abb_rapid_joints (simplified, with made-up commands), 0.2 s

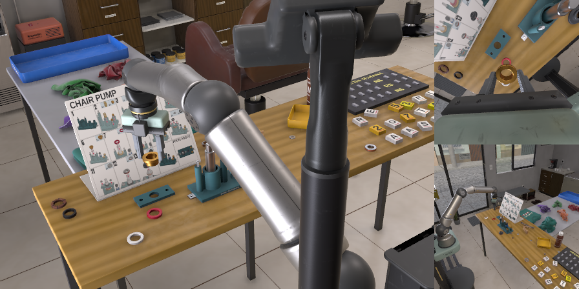R joints -22 41 -25 67 16 76 43, 658 85 178, -1 0 -100, -71 -70 1, 46. Torso joints 506. Base. Camera -423 479 861, 76 -41 -51, -51 -86 -6
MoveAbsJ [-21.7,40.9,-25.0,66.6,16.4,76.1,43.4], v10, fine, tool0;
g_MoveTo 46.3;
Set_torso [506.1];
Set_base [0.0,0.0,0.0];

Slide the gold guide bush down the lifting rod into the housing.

MoveAbsJ [-17.4,39.6,-25.3,66.9,15.9,77.2,39.0], v300, fine, tool0;
g_MoveTo 36.3;
